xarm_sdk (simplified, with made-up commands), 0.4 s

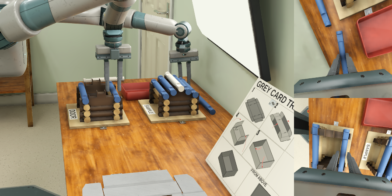R 454 -126 110, 0 0 -100, 100 0 0, 34. L 830 126 23, 10 -2 -99, -98 19 -10, 23. Base. Camera 218 -1682 620, 22 92 -33, 97 -22 2
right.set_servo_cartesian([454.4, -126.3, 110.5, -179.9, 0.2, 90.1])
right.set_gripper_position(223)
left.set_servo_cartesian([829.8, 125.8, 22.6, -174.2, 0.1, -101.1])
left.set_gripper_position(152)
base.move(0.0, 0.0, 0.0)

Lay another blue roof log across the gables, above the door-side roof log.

right.set_servo_cartesian([479.2, -133.1, 142.3, -180.0, 0.3, 90.1])
right.set_gripper_position(263)
left.set_servo_cartesian([828.1, 125.5, 31.4, -174.0, 0.1, -101.1])
left.set_gripper_position(0)
